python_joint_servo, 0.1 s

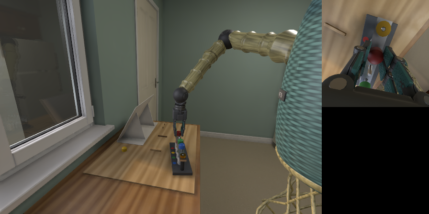R joints 113 52 32 119 -97 -49 -52, 594 -317 142, 0 0 -100, -91 -41 0, 29. Torso joints 822. Base. Camera 332 539 563, 39 -88 -28, -91 -41 1
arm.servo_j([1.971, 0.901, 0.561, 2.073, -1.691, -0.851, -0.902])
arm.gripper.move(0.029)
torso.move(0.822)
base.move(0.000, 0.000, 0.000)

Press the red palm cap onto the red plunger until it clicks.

arm.servo_j([1.971, 0.902, 0.560, 2.074, -1.692, -0.850, -0.902])
arm.gripper.move(0.047)
